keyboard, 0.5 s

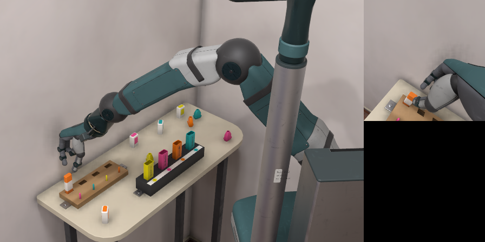R -266 976 1227, -14 97 -18, -78 0 63, 12, tips 15 28 125, 15 66 125, 7 44 74. Base. Camera 1083, 2 56 83, 100 -3 0

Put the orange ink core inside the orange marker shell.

> a4 f9 s2 x1
